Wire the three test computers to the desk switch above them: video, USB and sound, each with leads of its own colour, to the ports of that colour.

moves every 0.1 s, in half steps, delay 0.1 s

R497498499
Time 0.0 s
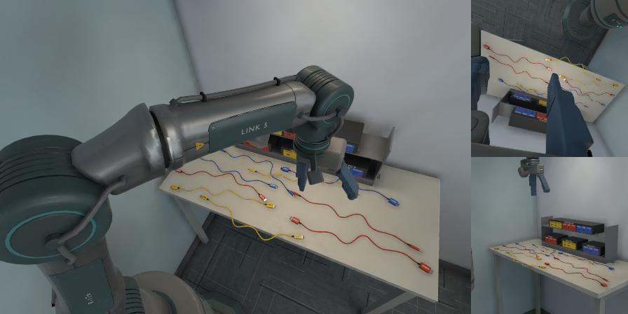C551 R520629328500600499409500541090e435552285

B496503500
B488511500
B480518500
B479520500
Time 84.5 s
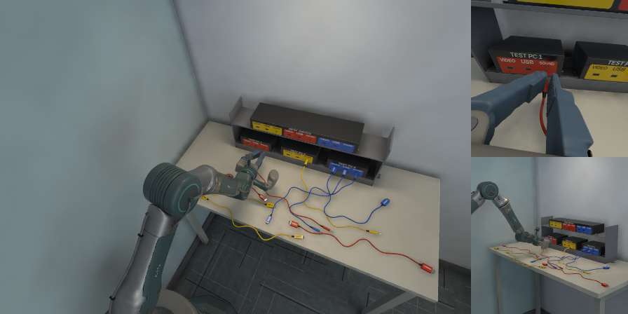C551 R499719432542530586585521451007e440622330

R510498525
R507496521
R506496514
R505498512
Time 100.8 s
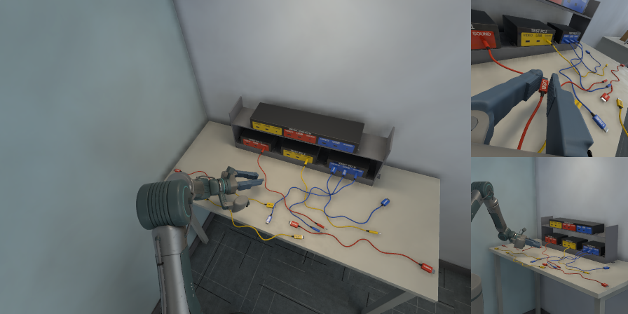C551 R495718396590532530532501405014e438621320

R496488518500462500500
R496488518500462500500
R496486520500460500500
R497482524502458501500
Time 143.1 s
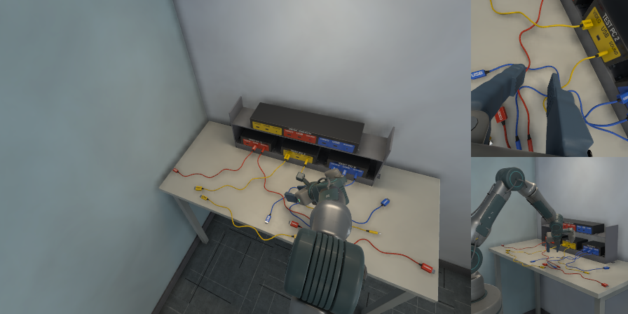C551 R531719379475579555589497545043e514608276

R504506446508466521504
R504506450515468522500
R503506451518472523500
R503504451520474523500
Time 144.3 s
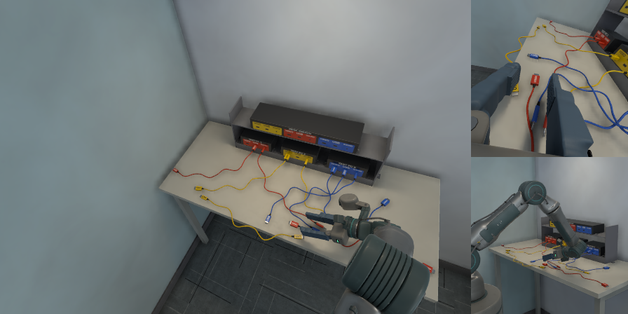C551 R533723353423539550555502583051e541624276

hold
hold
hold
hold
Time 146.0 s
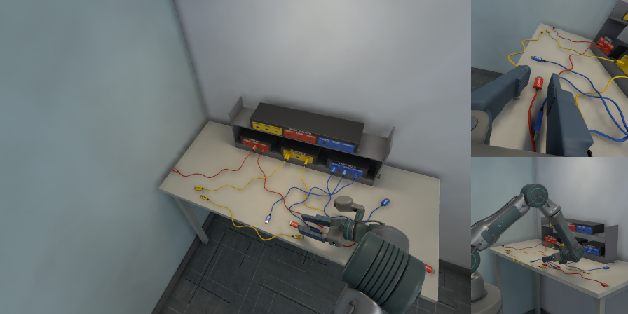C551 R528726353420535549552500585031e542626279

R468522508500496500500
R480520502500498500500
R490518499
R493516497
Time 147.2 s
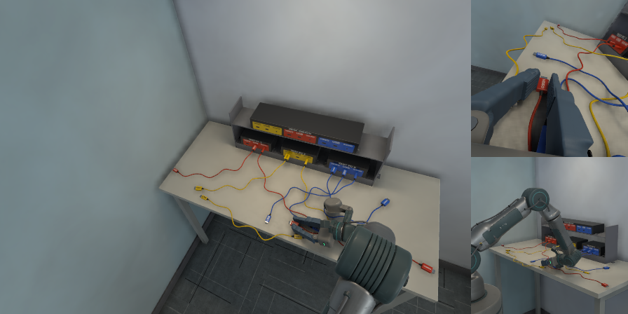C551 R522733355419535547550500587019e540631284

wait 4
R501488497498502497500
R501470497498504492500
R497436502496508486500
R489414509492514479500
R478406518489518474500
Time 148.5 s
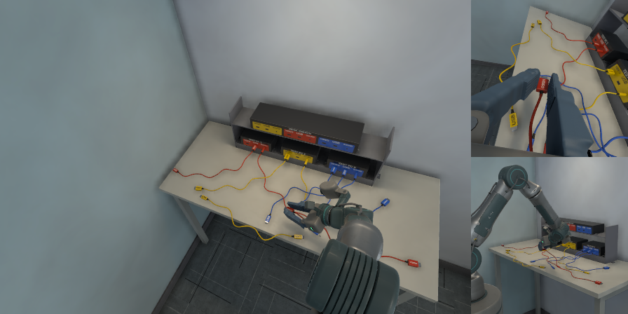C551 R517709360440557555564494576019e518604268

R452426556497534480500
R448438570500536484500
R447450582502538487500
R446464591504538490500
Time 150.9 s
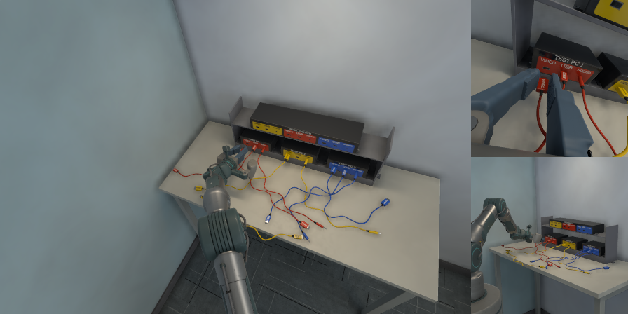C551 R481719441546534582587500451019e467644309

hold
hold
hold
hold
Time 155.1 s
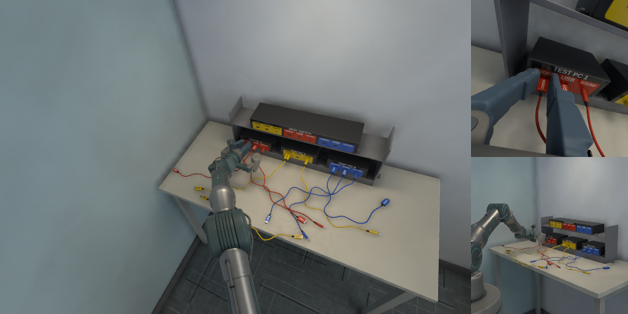C551 R485719449547534582587500451019e470652313

hold
hold
R501496495500500500510
R503496498500500500506
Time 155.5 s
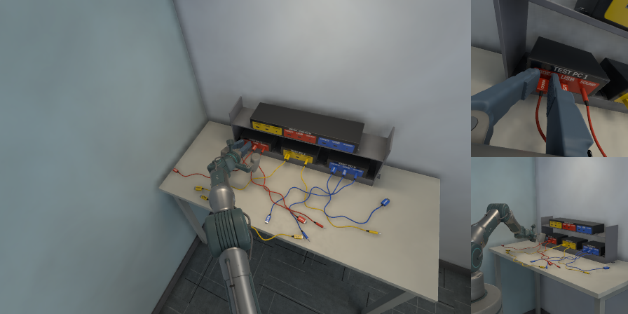C551 R485719449548533581586500450019e469652312

hold
R501494497
R498484489498498501500
R494470478496496500500
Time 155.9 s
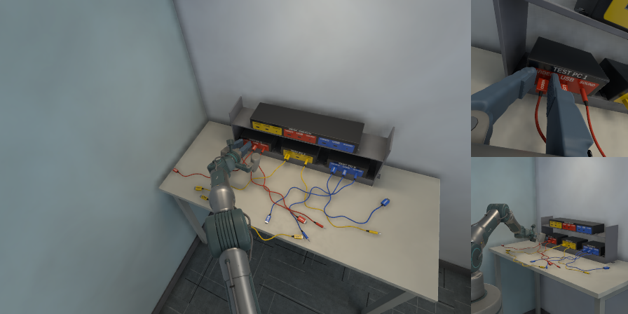C551 R485718449548534581586499450025e469652312

R484454463490488499500
R474448455484480500503
R469454452478472501500
R469472452477468500505
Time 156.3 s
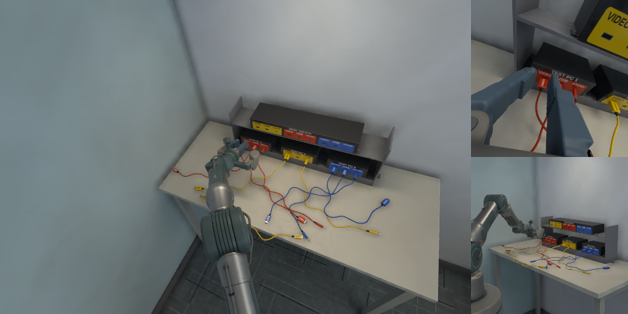C551 R481709442539540583591495459025e470639307

R470486454477466500500
R469492455480466500503
R468496453482464500500
R468500452482462503500
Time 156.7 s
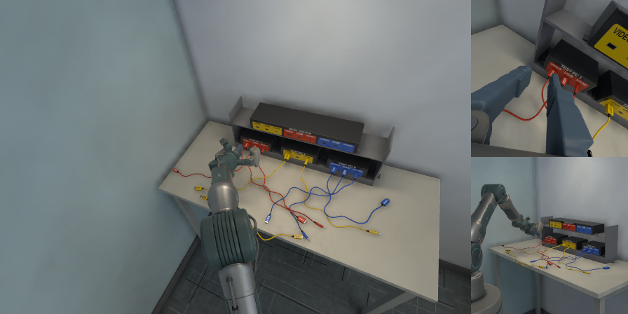C551 R474707433519553583598490484033e474625298

R467502451484462504500
R466504451488462503504
R465508449491460505500
R468510447493460507503
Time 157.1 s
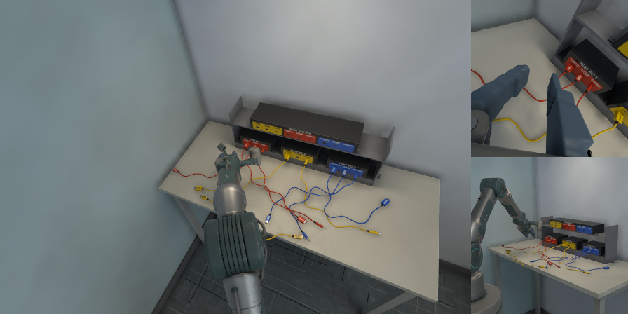C551 R467708424496561579599491512037e478618292

R467512446496460507500
R464514447498460508500
R464514448501460509500
R465514447502460510505
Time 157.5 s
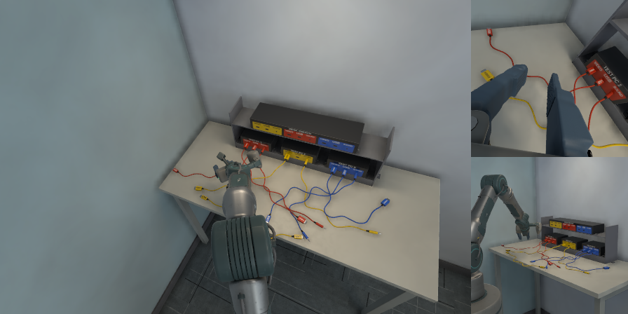C551 R459711414471563572592496540040e482614289

R465514446505462512500
R464516446509462512500
R464520450510462514500
R466522452512464517505
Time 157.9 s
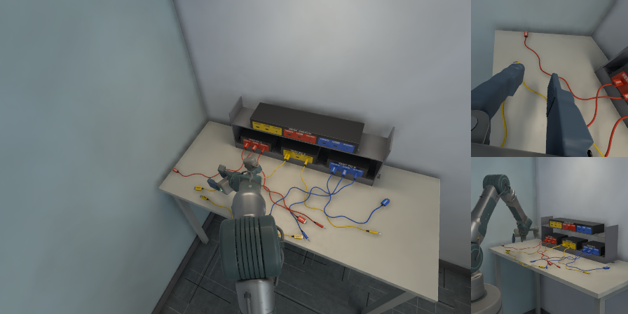C551 R452714403448556564578500563045e485614289

R468526452513466519500
R470526453518470519500
R474524459517476517500
R478520466514482517500
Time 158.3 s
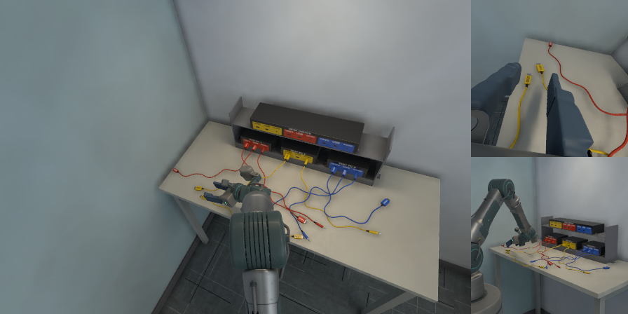C551 R445720394428543555561501579050e489619294

R486510476510486513500
R491508484506492508503
hold
R499500496
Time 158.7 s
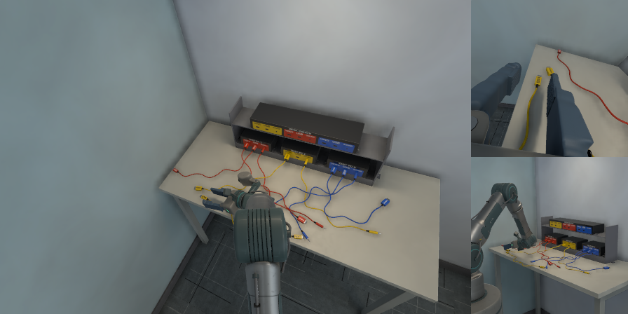C551 R442723390421534551554500584051e490624299

hold
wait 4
R491502501500498500493
R480508506502498499479
R466516511502496499500
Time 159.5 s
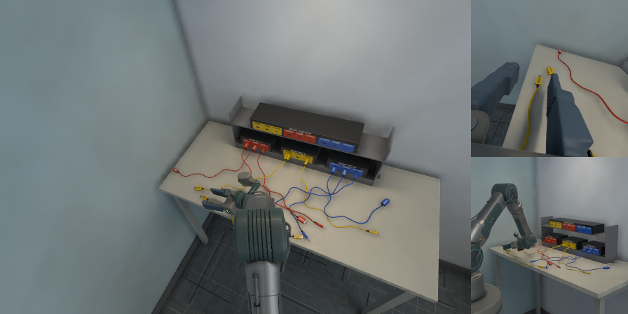C551 R441723390421534551554500584053e490625299

R459520515502496499472
R461524513500496500500
R470522509500498500500
R482518501
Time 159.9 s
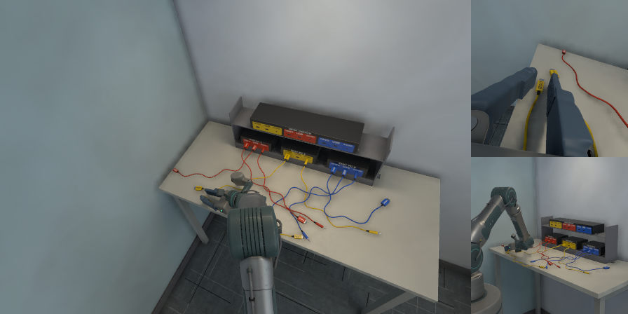C551 R433728393419534549552499586024e486630303

R492516498
R498514497
R499512498
hold
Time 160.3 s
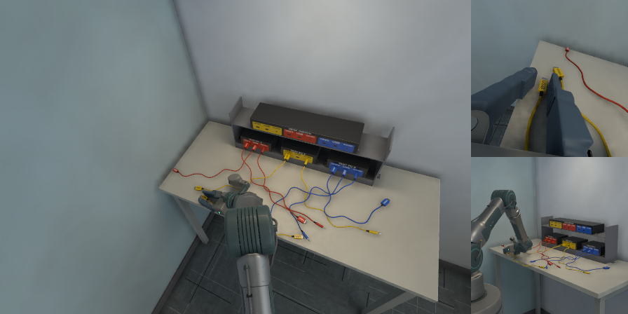C551 R431732393419534548551499586024e484633305

hold
R501502497500500500476
hold
hold
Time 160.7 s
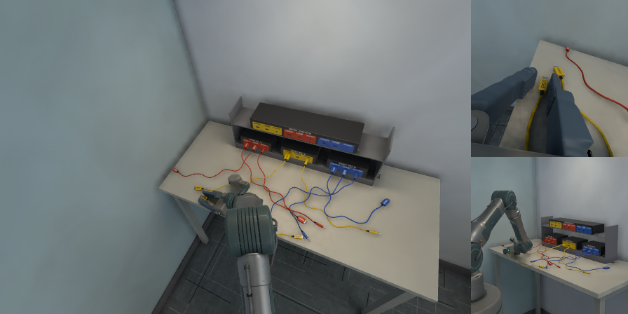C551 R431733394419533549551499586023e484634305

hold
hold
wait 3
R501486497499500498500
R505470497498502497500
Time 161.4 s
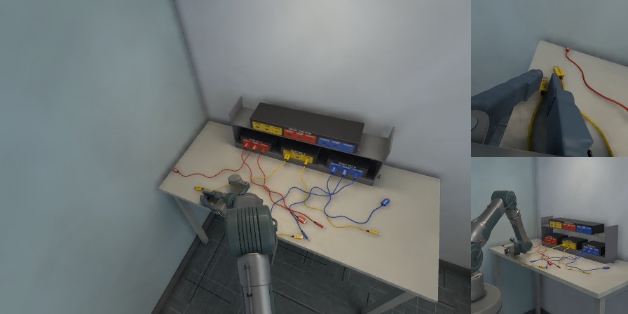C551 R431733394419533549551499586014e484634305

R518444510498506492500
R534430529492510486500
R549436557487518482500
R556454573486526478500
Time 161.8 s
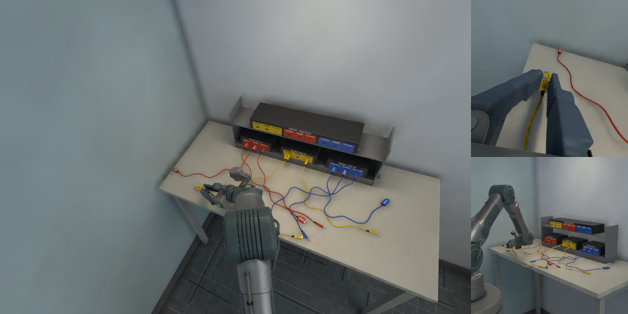C551 R435722398424541551556499583014e485627300

R559464581488530479500
R559464576490534480500
R560466565491536484500
R562468552492538486500
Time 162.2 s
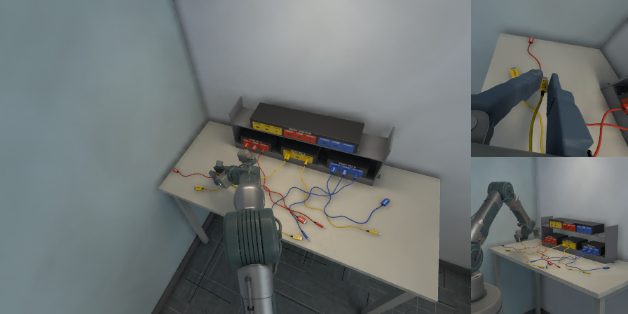C551 R448715414443555561572497569014e485623297

R566472539494538486500
R569476527495538488500
R572478515497540490500
R575478504497540491500
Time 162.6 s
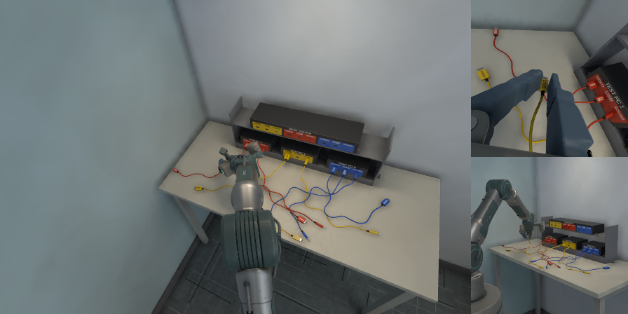C551 R462709422466562571588493548014e485620295

R578480491498540492500
R582482482499540493500
R586490476503540495500
R587492474504540495500
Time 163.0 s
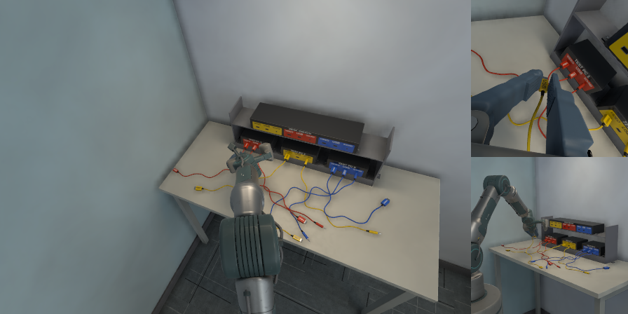C551 R478705421490563577597489521014e485615290

R590502474506540496500
R591508474509540496500
R592516477513538496500
R593518480517536496500
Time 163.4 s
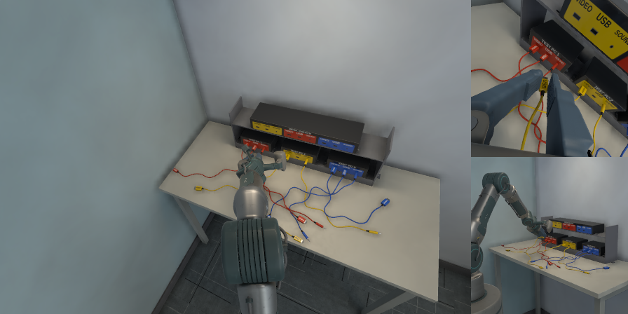C551 R496705417514559580599486493014e486612287

R598526483518536499500
R598532486520534500500
R596536488524532501500
R593536487526528501500
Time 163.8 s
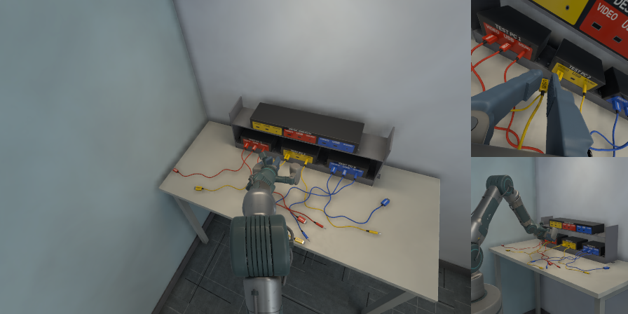C551 R516711414534548581594489467014e489615290

R579530489525522502500
R566522491521516503500
R544514493516512503500
R528508495510506502500
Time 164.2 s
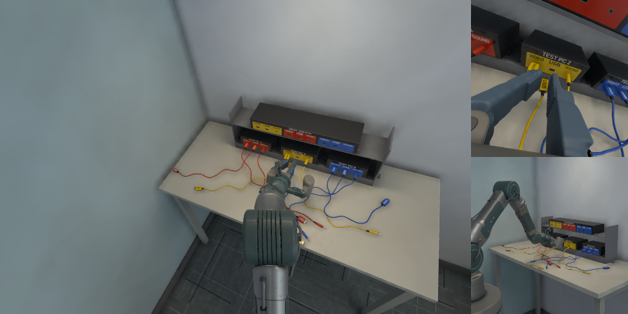C551 R531718413545535583588498453014e494622296

R513502496
R505500497
R501498497500502500500
hold
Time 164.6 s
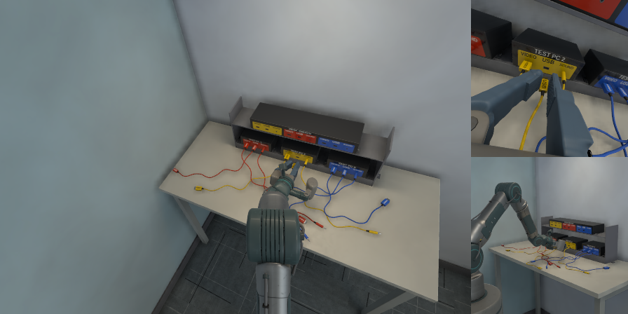C551 R534719412546533583588499452014e496624298

hold
hold
hold
hold
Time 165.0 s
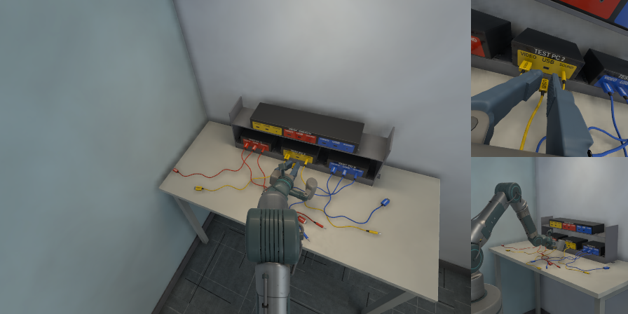C551 R534719412546533582587499451014e496624298

hold
hold
hold
hold
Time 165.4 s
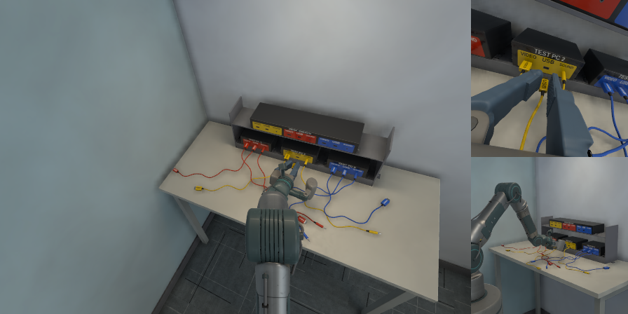C551 R534719412546533582587499451014e496624298

hold
hold
hold
hold
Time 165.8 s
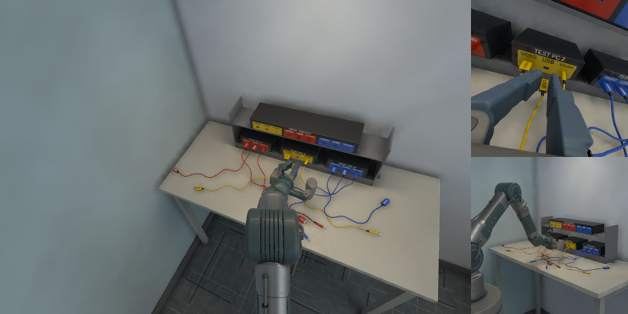C551 R534719412546533582587499451014e496624298

hold
hold
R504496507
R510494517
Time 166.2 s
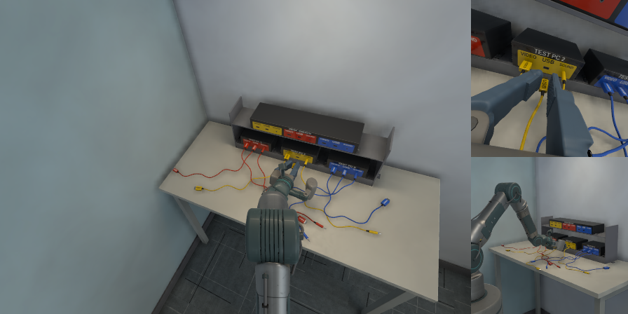C551 R534719412546533582587499451014e496624298

R514494525
R514494525
R512494521
R509496516
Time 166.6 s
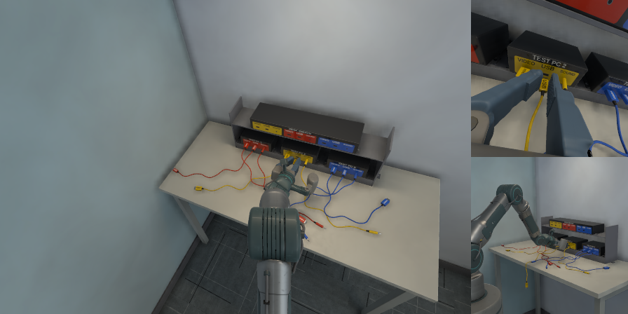C551 R536718418546533582587499451014e497626299

R506496510
R507496508
R504496507
R503496505502500499500
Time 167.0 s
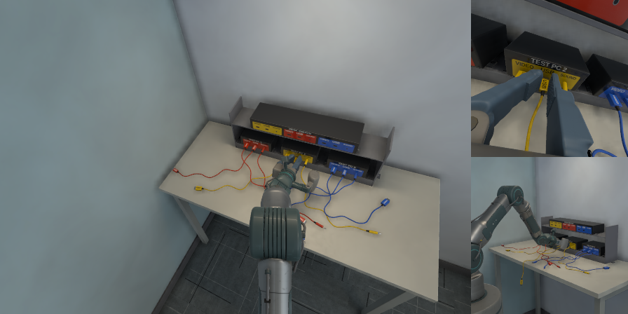C551 R537718420546533582587499451014e498628300

hold
hold
hold
hold
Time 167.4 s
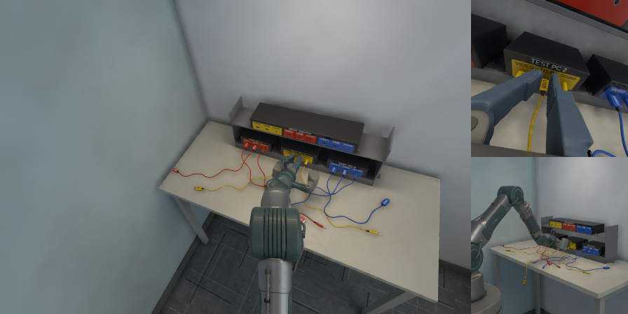C551 R537718420547533582587499451014e498628301

R507496510
R513494516502500499500
R516494521504500498500
R518492520
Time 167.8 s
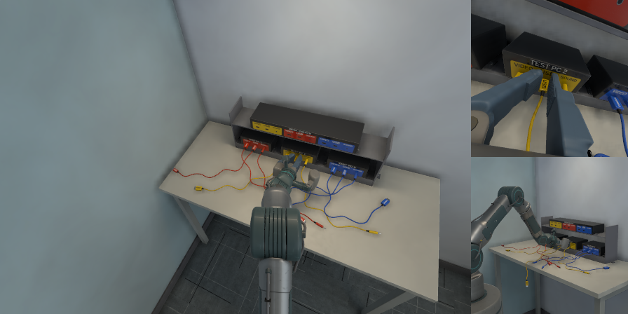C551 R538718421546533582587499451014e498629301

R518492522
R515492519
R507494510
R500494500500500500500
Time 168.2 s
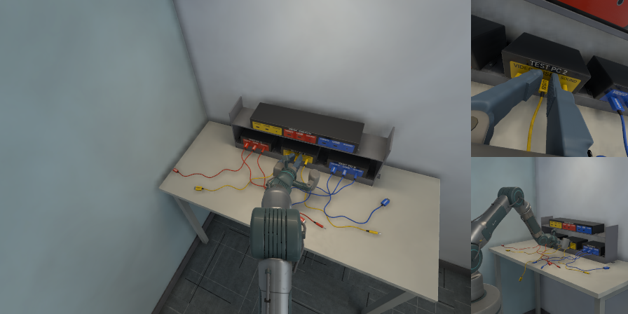C551 R538718421546532583587499451014e498630302

R497496495
R495496491
R497496490
hold
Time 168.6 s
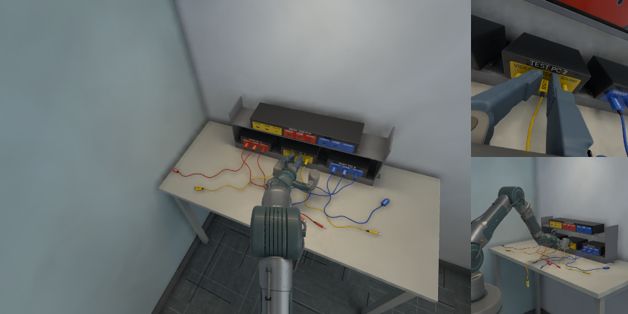C551 R538718421547532582587499451014e498629301

hold
hold
hold
hold
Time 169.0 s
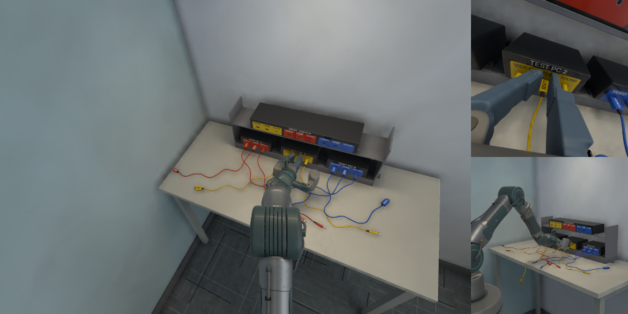C551 R538718421547532583587499451014e498629301

hold
hold
hold
hold
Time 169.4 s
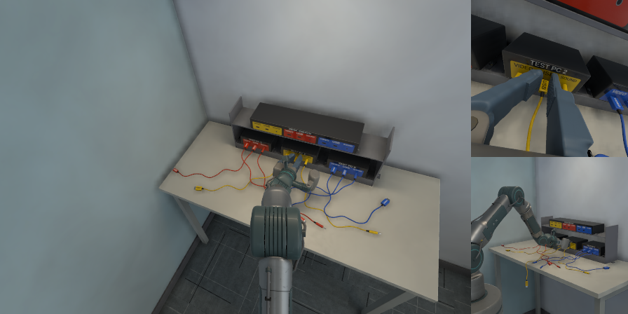C551 R538718421547532583587499451014e498629301

hold
hold
hold
hold
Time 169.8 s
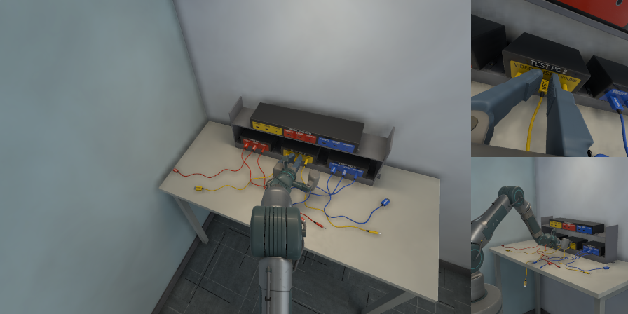C551 R538718421547532583587499451014e498629301

R498496496500500500510
R500496500500500500506
hold
R501494497
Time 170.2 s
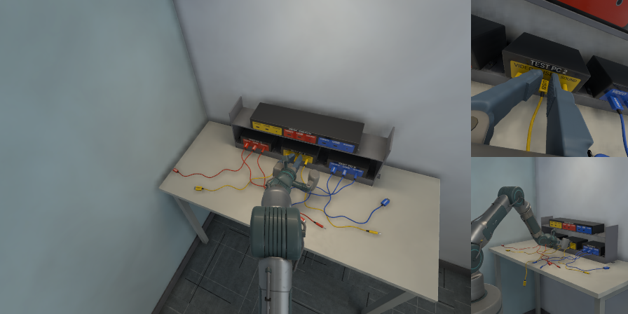C551 R538718421547532582587499451018e498629301

R500486491499502503500
R495472482497504504500
R486450469496508509500
R475438459493514516500
